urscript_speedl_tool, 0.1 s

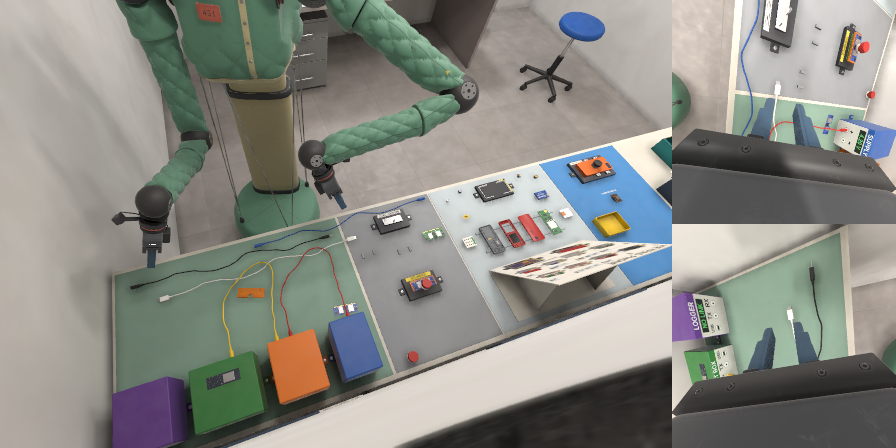R -507 947 394, -28 85 -45, -36 35 87, 27. L 62 945 615, 45 86 -23, 24 -36 -90, 27. Base. Camera 1949, 4 87 49, 100 -5 0

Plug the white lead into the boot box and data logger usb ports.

speedl(in_tool([-0.004, 0.006, 0.045, -0.07, -0.05, -0.01]), a=5) # right
rq_move(192) # right
speedl(in_tool([-0.009, 0.000, 0.044, 0.00, 0.00, 0.00]), a=5) # left
rq_move(192) # left
set_base([0.000, 0.003, 0.01])
